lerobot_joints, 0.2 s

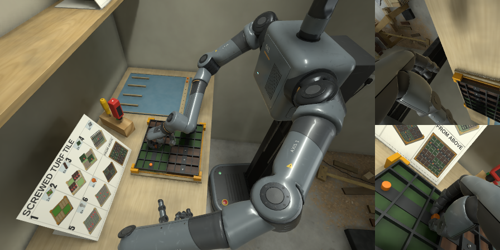R joints 47 20 -79 81 10 -72 95, 583 26 920, 4 -1 -100, 98 -17 4, 4, tips 17 36 123, 25 59 124, 6 55 125, -14 43 56. L joints 53 66 -70 55 136 -106 114, 486 367 1037, -3 -97 -24, 76 -18 63, 94, tips 17 8 123, 29 -101 125, 6 -103 125, -13 -40 67. Torso joints 827. Base. Camera 448 561 1726, -3 -63 -77, -100 5 0
{"right_j1.pos": 47.1, "right_j2.pos": 20.5, "right_j3.pos": -78.8, "right_j4.pos": 80.5, "right_j5.pos": 10.5, "right_j6.pos": -72.1, "right_j7.pos": 94.9, "right_grip.pos": 4, "right_thumb_x.pos": 17.0, "right_thumb_y.pos": 36.3, "right_thumb_z.pos": 123.0, "right_index_x.pos": 24.6, "right_index_y.pos": 58.6, "right_index_z.pos": 124.1, "right_middle_x.pos": 5.6, "right_middle_y.pos": 54.8, "right_middle_z.pos": 124.6, "right_ring_x.pos": -13.6, "right_ring_y.pos": 42.8, "right_ring_z.pos": 56.1, "left_j1.pos": 52.6, "left_j2.pos": 66.1, "left_j3.pos": -69.8, "left_j4.pos": 55.0, "left_j5.pos": 136.1, "left_j6.pos": -105.6, "left_j7.pos": 114.0, "left_grip.pos": 98, "left_thumb_x.pos": 17.3, "left_thumb_y.pos": 8.2, "left_thumb_z.pos": 122.8, "left_index_x.pos": 28.6, "left_index_y.pos": -101.4, "left_index_z.pos": 124.6, "left_middle_x.pos": 5.6, "left_middle_y.pos": -102.5, "left_middle_z.pos": 124.6, "left_ring_x.pos": -13.1, "left_ring_y.pos": -40.3, "left_ring_z.pos": 66.8, "t1.pos": 827.0, "forward.pos": 0.0, "left.pos": 0.0, "turn_left.pos": 0.0}

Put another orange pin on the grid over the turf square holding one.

{"right_j1.pos": 47.0, "right_j2.pos": 20.2, "right_j3.pos": -79.0, "right_j4.pos": 80.0, "right_j5.pos": 10.3, "right_j6.pos": -71.8, "right_j7.pos": 95.0, "right_grip.pos": 0, "right_thumb_x.pos": 18.1, "right_thumb_y.pos": 50.0, "right_thumb_z.pos": 118.1, "right_index_x.pos": 23.6, "right_index_y.pos": 51.7, "right_index_z.pos": 122.2, "right_middle_x.pos": 5.6, "right_middle_y.pos": 48.1, "right_middle_z.pos": 121.5, "right_ring_x.pos": -13.4, "right_ring_y.pos": 42.2, "right_ring_z.pos": 56.7, "left_j1.pos": 52.6, "left_j2.pos": 66.0, "left_j3.pos": -69.8, "left_j4.pos": 54.8, "left_j5.pos": 136.0, "left_j6.pos": -105.6, "left_j7.pos": 114.0, "left_grip.pos": 98, "left_thumb_x.pos": 17.2, "left_thumb_y.pos": 8.1, "left_thumb_z.pos": 122.8, "left_index_x.pos": 28.7, "left_index_y.pos": -101.4, "left_index_z.pos": 124.5, "left_middle_x.pos": 5.6, "left_middle_y.pos": -103.0, "left_middle_z.pos": 124.6, "left_ring_x.pos": -13.2, "left_ring_y.pos": -40.5, "left_ring_z.pos": 66.9, "t1.pos": 827.0, "forward.pos": 0.0, "left.pos": 0.0, "turn_left.pos": 0.0}
